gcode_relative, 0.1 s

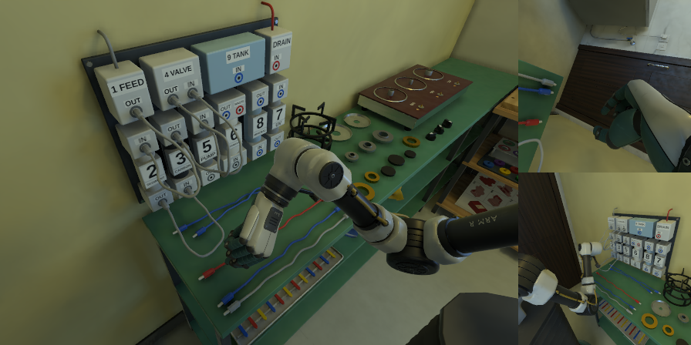R 503 -174 993, 74 11 -66, -30 93 -19, 12, tips 15 28 124, 15 66 125, 6 44 74, -10 40 66, -22 39 60. Base. Camera 388 119 1481, 15 -73 -67, -98 -21 1

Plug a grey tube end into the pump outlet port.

G91 G1 X-4.1 Y4.0 Z-23.5 A1.2 B2.5 C5.9 S11.6
